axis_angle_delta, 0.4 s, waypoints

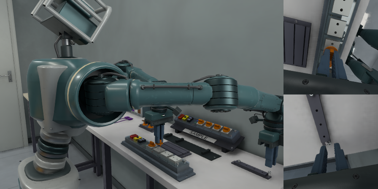R 577 -447 905, 0 0 -100, 100 0 0, 17. L 336 -124 943, 1 1 -100, -100 0 -1, 7. Base. Camera -203 -780 1288, 56 81 -18, 82 -57 -1

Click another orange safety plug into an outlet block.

right position: 0.0 0.0 0.0; rotation: -0.03 -0.90 0.44 0.4
left position: -0.1 -0.1 -0.7; rotation: -0.93 0.21 -0.31 0.2; gripper: 0.0
